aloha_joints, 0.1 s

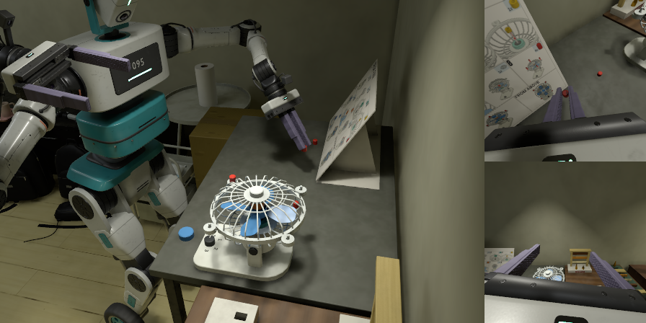R joints 32 62 39 136 -101 88 32, 414 -350 501, 96 22 -15, 20 -97 -14, 128. L joints 84 55 -93 110 -125 55 49, 585 198 114, 61 -19 -77, -29 -96 0, 16. Torso joints 346. Base. Camera 1002 -828 773, -45 71 -54, 86 50 -6
[1.465, 0.952, -1.621, 1.919, -2.181, 0.958, 0.864, 0.12, 0.550, 1.085, 0.682, 2.379, -1.757, 1.534, 0.560, 1.00, 0.346, 0.000, 0.000, 0.000]

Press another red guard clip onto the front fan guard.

[1.463, 0.949, -1.621, 1.914, -2.181, 0.957, 0.863, 0.00, 0.549, 1.083, 0.680, 2.378, -1.759, 1.533, 0.558, 1.00, 0.346, 0.002, 0.000, -0.005]
